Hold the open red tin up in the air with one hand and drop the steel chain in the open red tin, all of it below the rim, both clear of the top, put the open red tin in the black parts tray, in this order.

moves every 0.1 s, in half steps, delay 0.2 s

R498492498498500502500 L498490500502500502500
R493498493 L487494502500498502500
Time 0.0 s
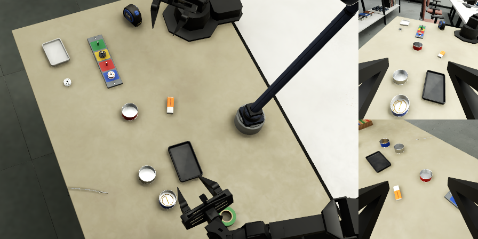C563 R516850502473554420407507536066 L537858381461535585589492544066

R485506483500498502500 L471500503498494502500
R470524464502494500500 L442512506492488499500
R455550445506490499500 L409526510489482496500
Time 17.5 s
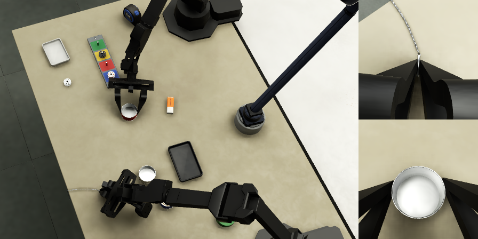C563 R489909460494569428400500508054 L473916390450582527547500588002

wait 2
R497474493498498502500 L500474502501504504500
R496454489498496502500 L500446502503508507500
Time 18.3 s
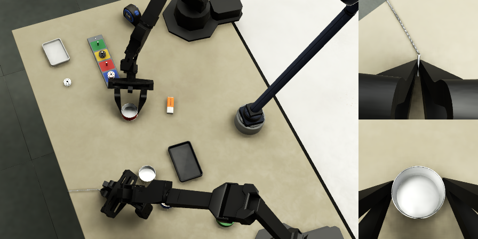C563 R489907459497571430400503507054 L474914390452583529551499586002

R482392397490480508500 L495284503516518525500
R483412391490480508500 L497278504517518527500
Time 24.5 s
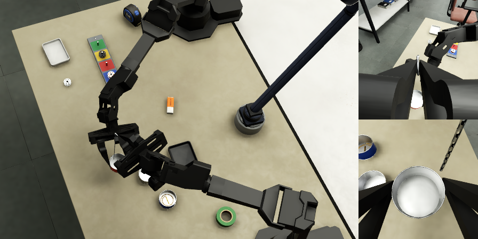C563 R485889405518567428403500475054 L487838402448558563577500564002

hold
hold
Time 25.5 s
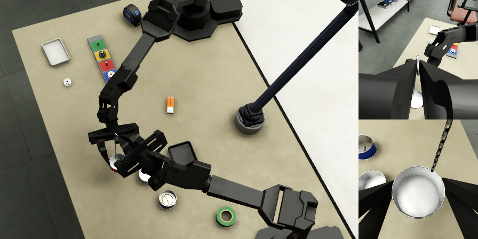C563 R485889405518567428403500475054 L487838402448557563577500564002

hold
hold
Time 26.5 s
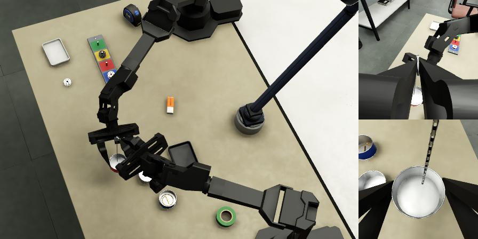C563 R485889405518567428403500475054 L488846403448559562577501564002

L499578506500500500500
L493590507498500498500
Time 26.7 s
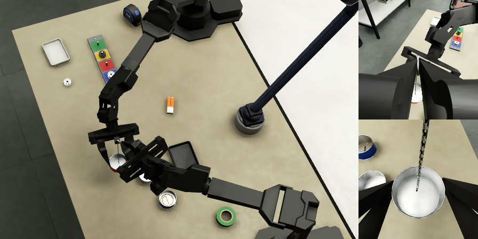C563 R485889405518567428403500475054 L489851403448559562577501564002

L488600508497500495500
L488598510
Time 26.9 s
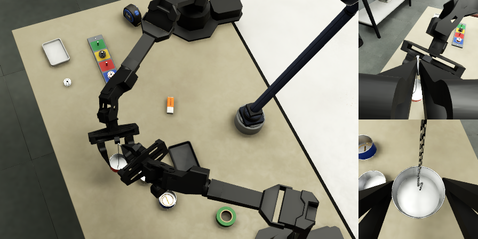C563 R485889405518567428403500475054 L489856403448559562577502564002

L488596508497498495500
L490590508
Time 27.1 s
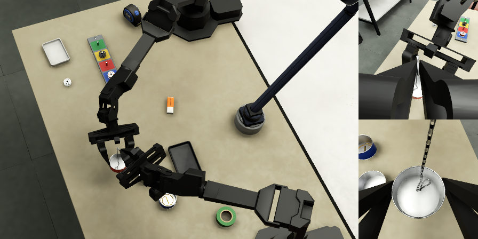C563 R485889405518567428403500475054 L488864404449560561577502563002

L493580507499498496500
L493566507
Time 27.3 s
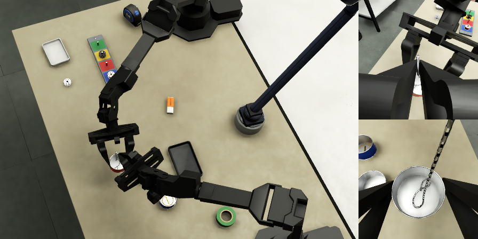C563 R485889405518567428403500475054 L487872404449562560577502563002

L495550507498500498500
L497532506
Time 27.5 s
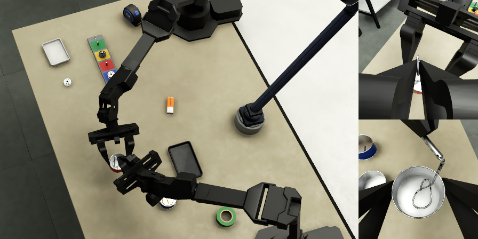C563 R485889405518567428403500475054 L487879404450563560577501564002

L499516506
hold
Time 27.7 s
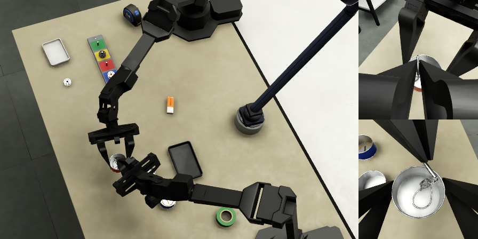C563 R485889405518567428403500475054 L486884405450563559577501564002

hold
hold
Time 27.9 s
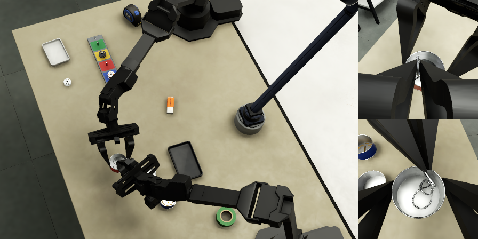C563 R485889405518567428403500475054 L486886405451564559577501564002

hold
R501478496496500501500
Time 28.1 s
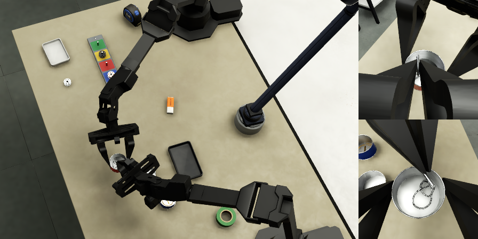C563 R485889405518567428403500475054 L486887405451564559577501564002

L501500504
L503504509
L504510513
L503512515
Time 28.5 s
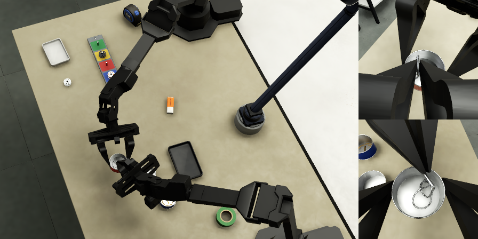C563 R485889405518567428403500475054 L486887405451564559577501564002

L504512513
L503506509
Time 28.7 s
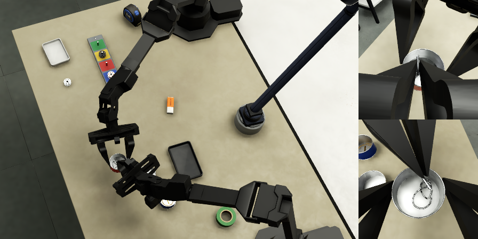C563 R485889405518567428403500475054 L486888406451564559577501564002

L501502504502500500518
hold
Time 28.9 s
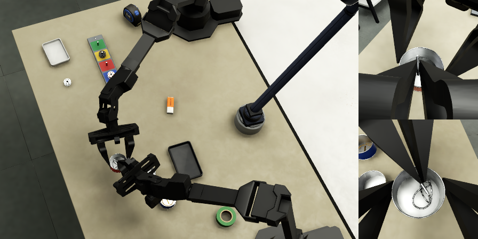C563 R485889405518567428403500475054 L487889407451564559577501564002

L500496502
hold
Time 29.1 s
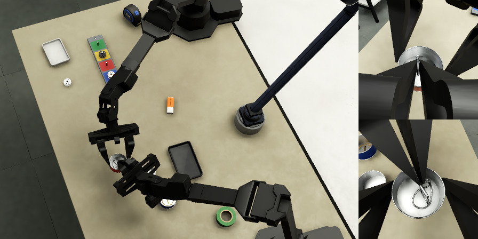C563 R485889405518567428403500475054 L487890407451564559577501564002

hold
hold
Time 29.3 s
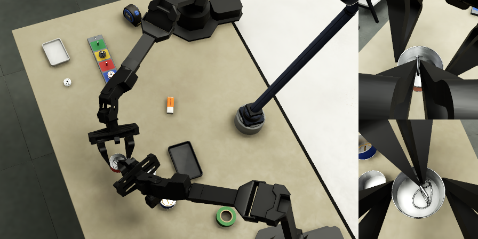C563 R485889405518567428403500475054 L487890407451564559577501564008

hold
hold
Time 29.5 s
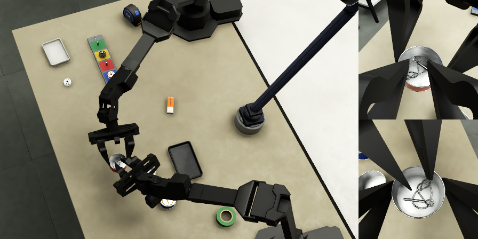C563 R485889405518567428403500475054 L487890407451564559577501564020

L502480498
L507454495
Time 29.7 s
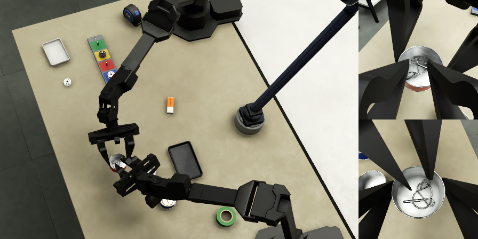C563 R485889405518567428403500475054 L487890407451564559577501564020

L520426481
L534394459
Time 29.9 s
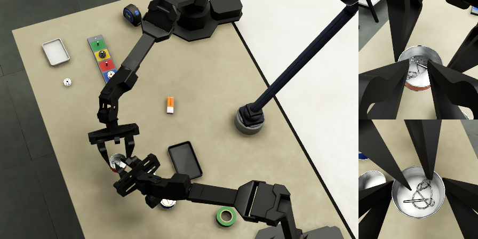C563 R485889405518567428403500475054 L487890407451564559577500564020

L550372436503500509540
L566376416502500511540
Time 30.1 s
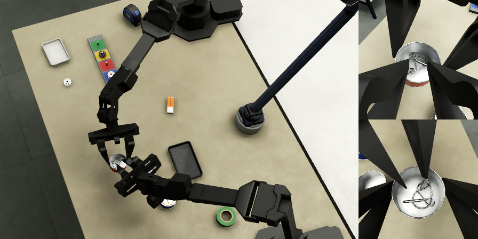C563 R485889405518567428403500475054 L489889406453566559577498564020

L576394406503498509540
L578414402
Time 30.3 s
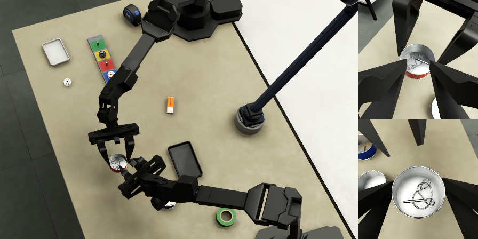C563 R485889405518567428403500475054 L492882401453566559577498563030

L571430409
L558442423
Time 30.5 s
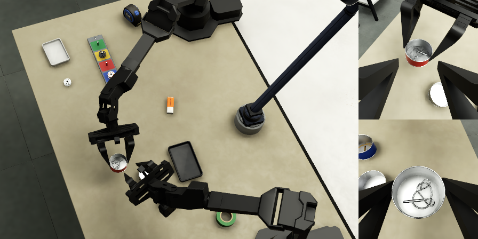C563 R485889405518567428403500475054 L498877395453566559577498564048

L542452447
L526460468
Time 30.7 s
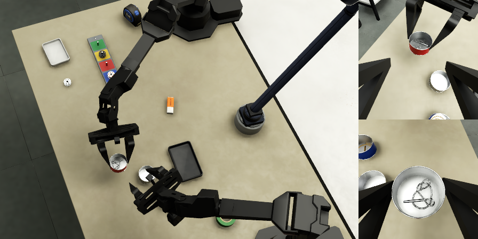C563 R485889405518567428403500475054 L503874388453566559577499564065

hold
hold
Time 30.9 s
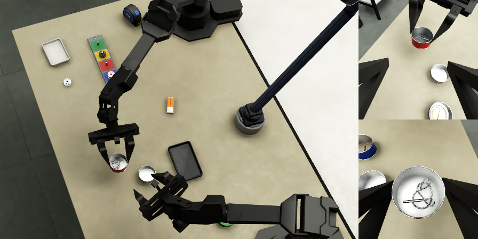C563 R485889405518567428403500475054 L506873384452566559577499564066

hold
R516476501496496501500
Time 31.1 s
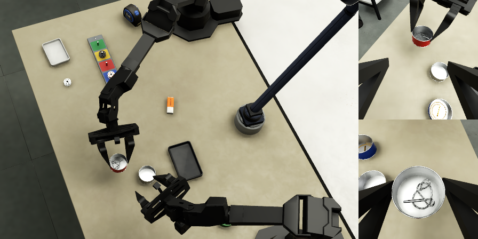C563 R485889405518567428403500475054 L507872383452565559577498564066

R534476504496492501500
R567472512495486503500
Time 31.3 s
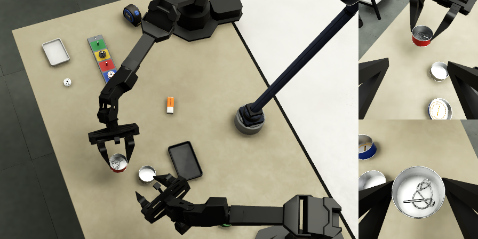C563 R485889405519567428403500475054 L507872382453566559577498564066

R595454513493480505500
R620432513489476506500
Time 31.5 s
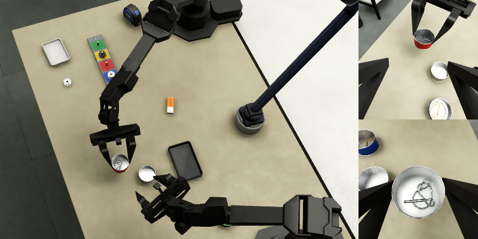C563 R487893406521568430404502473054 L507872382453566559577498564066

R634422514489472506500
R639428517489470506500
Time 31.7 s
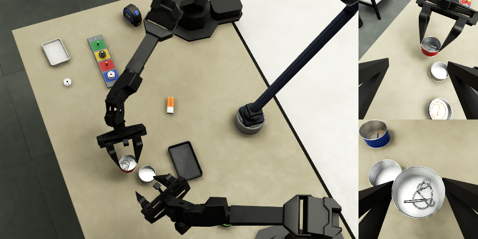C563 R494896407525569432405502468054 L507872382453566559577498564066

R640436521489470504500
R639444519489470504500
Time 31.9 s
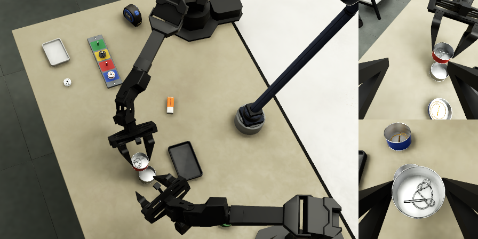C563 R504895409529570434408502461054 L507872382453566559577498564066

R635454516489472504500
R623464514489472504500
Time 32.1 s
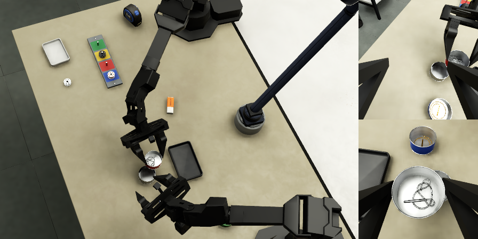C563 R515895411535570437412502453054 L507872382453566559577498564066

R609472513489474504500
R583474511489480504500
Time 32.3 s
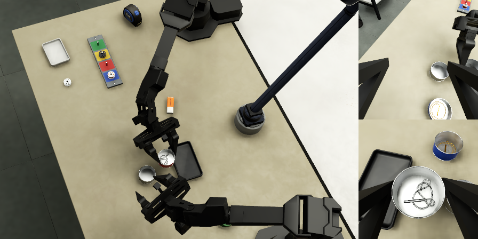C563 R525896413539570440416502446054 L507872382453566559577498564066

R560472505489486502500
R535462500
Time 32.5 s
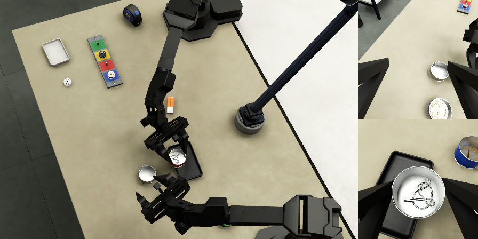C563 R533899414543570444420501440054 L507872382453566559577498564066

hold
hold
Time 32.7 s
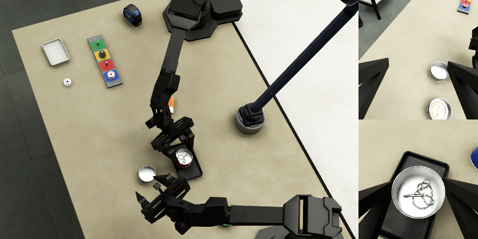C563 R538901415545570445422501437054 L507872382453566559577498564066

hold
hold
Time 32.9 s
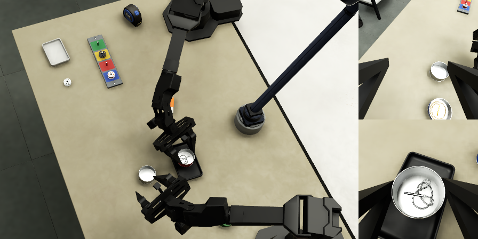C563 R539902416546570446423502437054 L507872382453566559577498564066

R503454492
R505462493
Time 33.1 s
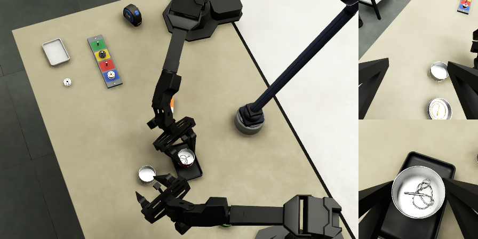C563 R539902416546570446423502437054 L507872382453566559577498564066

R506476491
R506488491491500503500
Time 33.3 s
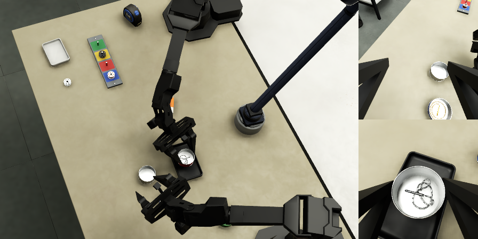C563 R539902416546570446423502437054 L507872382453566559577498564066

R506502491
R505516493
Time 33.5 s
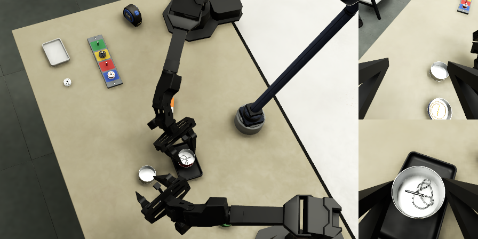C563 R539902416546570445423500436054 L507872382453566559577498564066

R505526497498500500500
R505530497
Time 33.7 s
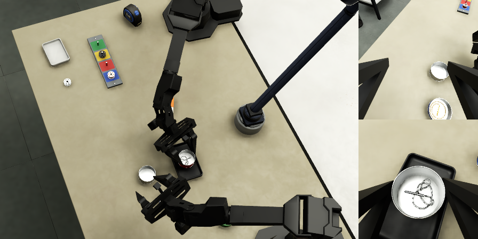C563 R539902415545569444423499436054 L507872382453566559577498564066

R505522497
R503514496
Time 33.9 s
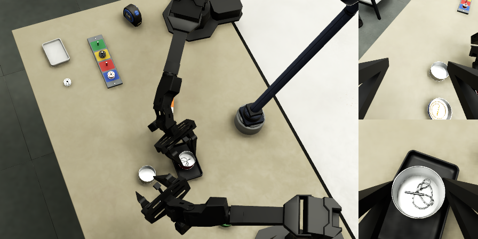C563 R540905415546569444423499436054 L508872382453566559577498564066

R502510498
hold
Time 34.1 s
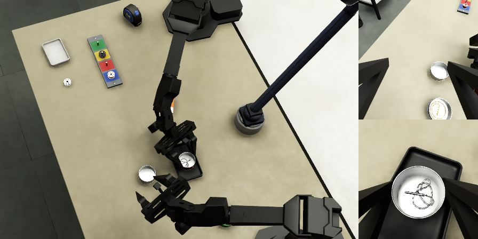C563 R540907415546569444423499436054 L508872382453566559577498564066

hold
R502500502
